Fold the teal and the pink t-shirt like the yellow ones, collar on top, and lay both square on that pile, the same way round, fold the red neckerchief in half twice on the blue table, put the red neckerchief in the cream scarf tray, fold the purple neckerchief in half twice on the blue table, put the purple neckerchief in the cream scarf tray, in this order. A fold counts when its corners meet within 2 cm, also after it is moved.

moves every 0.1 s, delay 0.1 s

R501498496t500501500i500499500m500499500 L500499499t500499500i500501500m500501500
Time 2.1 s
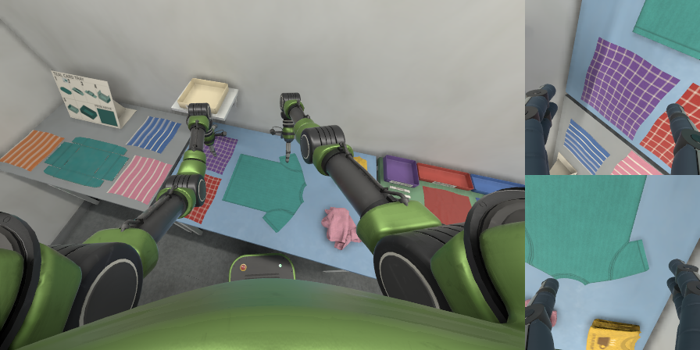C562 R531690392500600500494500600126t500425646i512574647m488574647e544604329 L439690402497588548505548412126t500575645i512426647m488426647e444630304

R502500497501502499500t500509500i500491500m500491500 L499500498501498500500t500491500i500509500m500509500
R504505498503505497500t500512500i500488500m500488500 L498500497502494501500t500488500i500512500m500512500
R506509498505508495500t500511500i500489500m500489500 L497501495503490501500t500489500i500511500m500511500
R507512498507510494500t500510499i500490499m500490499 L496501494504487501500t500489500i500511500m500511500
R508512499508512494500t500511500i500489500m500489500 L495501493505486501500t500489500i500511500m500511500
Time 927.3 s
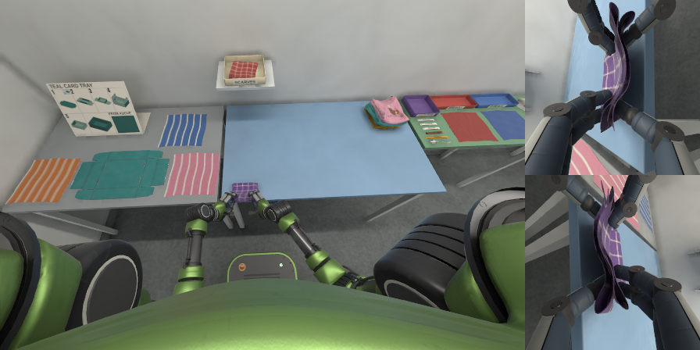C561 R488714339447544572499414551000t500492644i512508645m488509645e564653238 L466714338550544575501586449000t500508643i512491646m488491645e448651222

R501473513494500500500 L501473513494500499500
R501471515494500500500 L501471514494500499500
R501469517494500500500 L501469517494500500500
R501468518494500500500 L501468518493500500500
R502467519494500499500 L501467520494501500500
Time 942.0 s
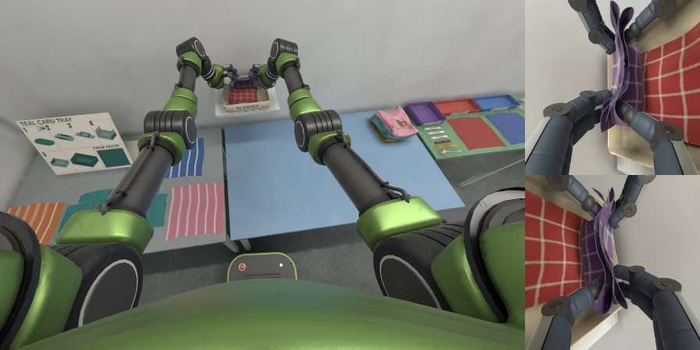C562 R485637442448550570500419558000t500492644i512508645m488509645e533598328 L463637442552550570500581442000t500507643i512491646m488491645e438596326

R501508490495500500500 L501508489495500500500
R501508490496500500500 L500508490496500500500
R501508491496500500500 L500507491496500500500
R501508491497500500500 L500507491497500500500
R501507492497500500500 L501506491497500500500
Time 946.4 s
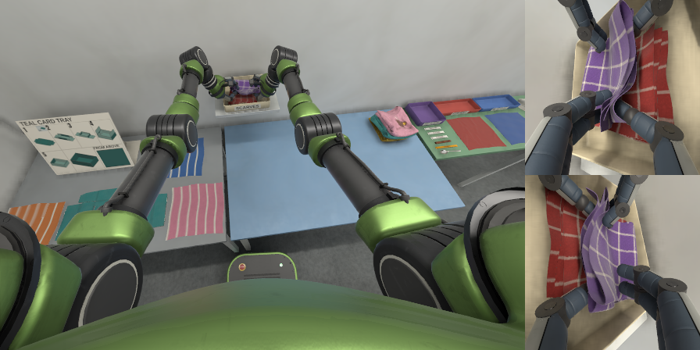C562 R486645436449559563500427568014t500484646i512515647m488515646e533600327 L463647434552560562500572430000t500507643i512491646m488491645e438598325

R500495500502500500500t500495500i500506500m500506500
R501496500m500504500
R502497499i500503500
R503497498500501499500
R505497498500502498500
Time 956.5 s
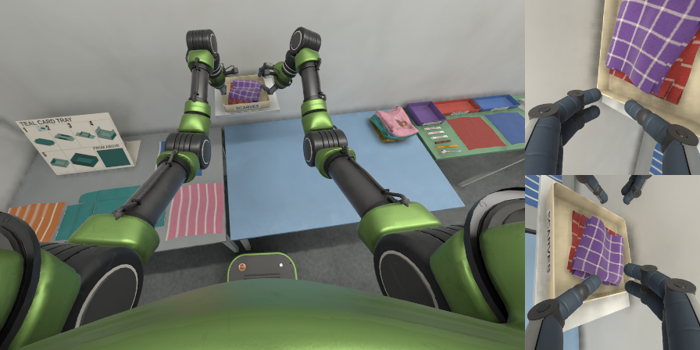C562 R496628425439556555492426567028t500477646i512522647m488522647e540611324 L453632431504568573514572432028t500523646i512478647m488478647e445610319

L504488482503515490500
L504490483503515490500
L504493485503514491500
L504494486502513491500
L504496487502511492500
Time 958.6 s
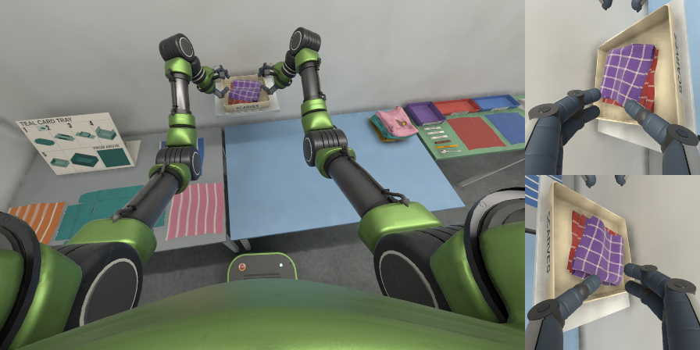C562 R496628425439556555492426567028t500477646i512522647m488522647e540611324 L457627420543557569508574434028t500523646i512478647m488478647e436618314

R505495489504502500500t500497500i500502500m500502500 L506496489504500501500t500502500i500498500m500498500
R508493483506503499500 L508494484506501501500
R510493479507504499500t500497500i500503500m500503500 L510494480507502502500t500503500i500497500m500497500
R512493477508505499500 L509494477508502501500
R513494475509505499500t500497500i500504500m500504500 L509495475508502502500t500503500i500497500m500497500
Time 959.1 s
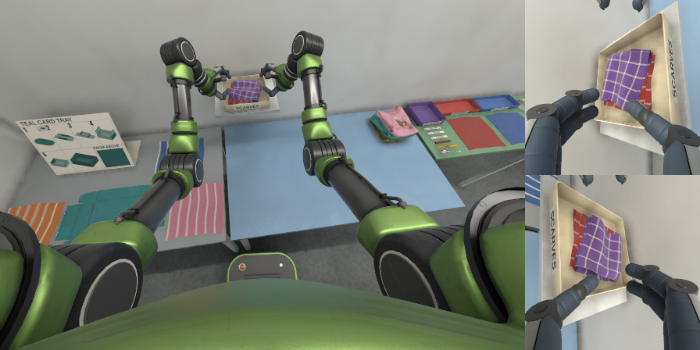C562 R499626420441553561494422562033t500474646i512524647m488524647e541617320 L459626416543554572506578438033t500526646i512476647m488476647e437623311

R514495473510506499500 L508496472509502502500
R515496470511506499500t500497500i500503500m500503500 L507497470510502502500t500503500i500496500m500496500
R516498466511506499500t500495500i500505500m500505500 L506499466511502502500t500505500i500495500m500495500
R518500463511506499500t500497500i500503500m500503500 L504500463511501502500t500503500i500496500m500496500
R519503460511505499500t500492500i500509500m500509500 L501503459511500502500t500509500i500492500m500492500
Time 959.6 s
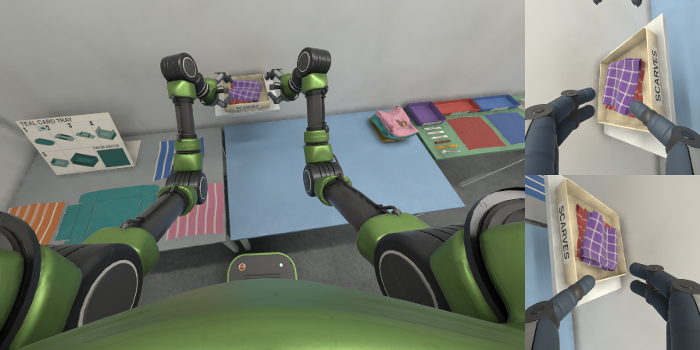C562 R514619414448545572498414551043t500469646i512529647m488529647e551626312 L472619409545545577502586448043t500530646i512471647m488471647e447628306

R521507458511504499500t500497500i500503500m500503500 L497506455511498502500t500503500i500497500m500497500
R522510456511504499500t500490500i500510500m500510500 L493511452510497502500t500511500i500489500m500490500
R523514454510503499500t500497500i500503500m500503500 L490514450510496502500t500503500i500497500m500497500
R523516453509503499500t500489500i500511500m500510500 L488516449509496502500t500510500i500489500m500489500
R523518454508503499500t500497500i500503500m500503500 L487517449508495502500t500503500i500497500m500496500
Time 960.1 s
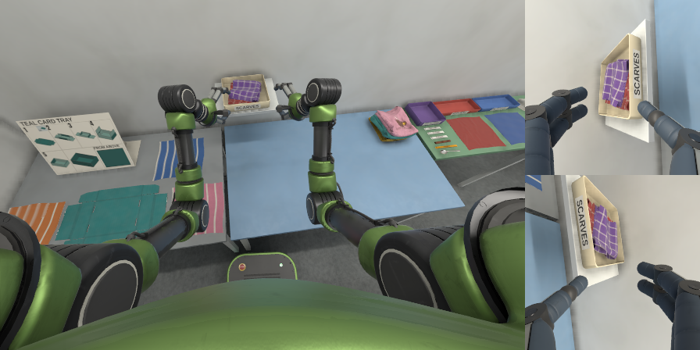C562 R522623398453535581499408539059t500461646i512538647m488538647e554640295 L470623392541535584501592461060t500539646i512462647m488463647e448641289

R522519455507504498500t500489500i500511500m500511500 L487518451507495502500t500511500i500489500m500489500
R521519458506504498500t500497500i500504500m500504500 L487519453505495502500t500503500i500496500m500496500
R519520459504505498500t500489500i500511500m500511500 L487520456504495502500t500511500i500489500m500489500
R518521461503505499500t500496499i500504499m500505499 L487521457503495502500t500504500i500496500m500496500
R517522463502505499500t500488499i500512499m500512499 L488522460502495501500t500512500i500488500m500488500
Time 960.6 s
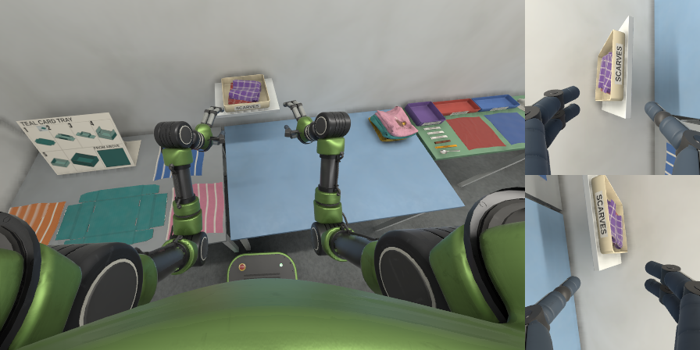C562 R531630382458529586499405531081t500450646i512549647m488548647e557650273 L464630375535529589501595469081t500550646i512451647m488451647e448651266

R517523465501505498500t500495500i500505500m500505500 L488523461501495501500t500505499i500495499m500495499
R515523468501505498500t500488500i500512500m500512500 L489523464501495501500t500512499i500488499m500488499
R514523470500505498500t500497500i500503500m500503500 L489523467501495502500t500505499i500495499m500495499
R512522473500504499500t500490500i500510500m500510500 L489522470500495502500t500512500i500487500m500488500
R511521475500504499500t500496500i500505500m500505500 L490521473500496502500t500504500i500497500m500497500
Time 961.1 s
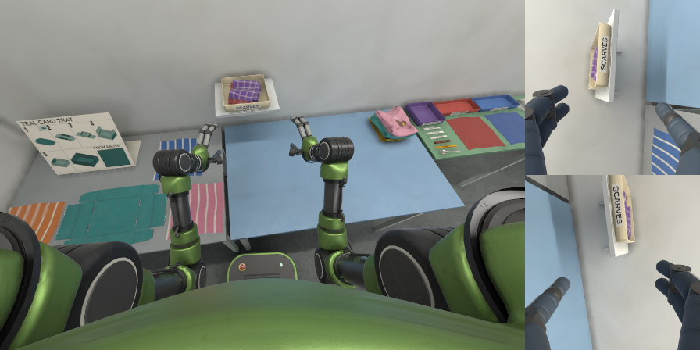C562 R537639370464528589499405530103t500439646i512559647m488559647e559654255 L460639361528528592501595470105t500562645i512440646m488440646e448654245

R510519478501504499500t500488500i500513500m500513500 L491519475500497501500t500510500i500490500m500490500
R509517481t500490500i500510500m500510500 L492517479500497501500t500508500i500492500m500491500
R506512486 L494512485t500508500
hold
hold
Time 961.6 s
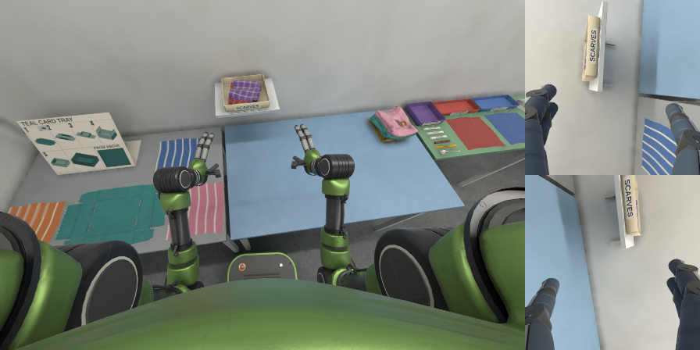C562 R540646362468528591499404529126t500425646i512574647m488574647e559654241 L456646353524529593501595470126t500575645i512426647m488426646e450653231

hold
hold
hold
L500499498
hold
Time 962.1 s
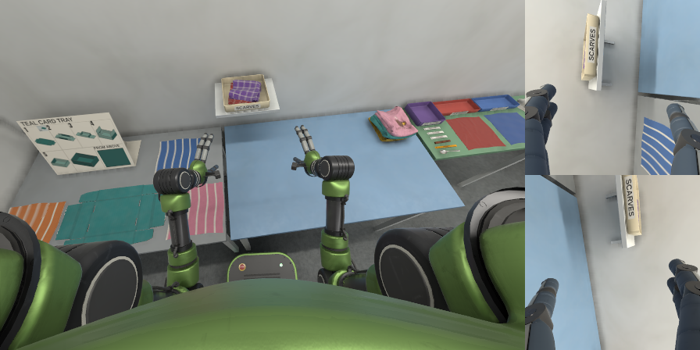C562 R540646362468528591499404529126t500425646i512574647m488574647e559654240 L456646353523529593501595470126t500575645i512426647m488426647e450653230

hold
hold
hold
hold
hold
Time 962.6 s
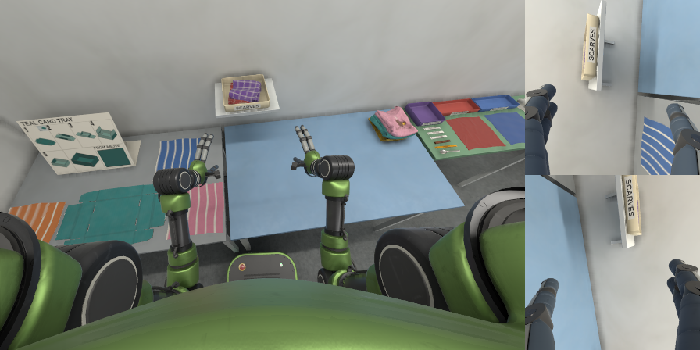C562 R540646362468528591499404529126t500425646i512574647m488574647e559654240 L456646353523529593501595470126t500575645i512426647m488426647e450653230

hold
hold
hold
hold
hold
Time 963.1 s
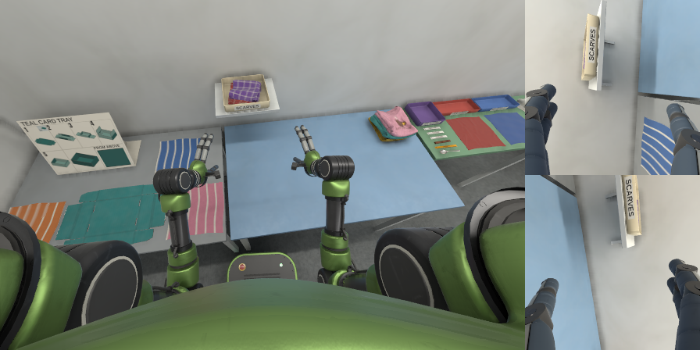C562 R540646362468528591499404529126t500425646i512574647m488574647e559654240 L456646353523529593501595470126t500575645i512426647m488426647e450653230

done
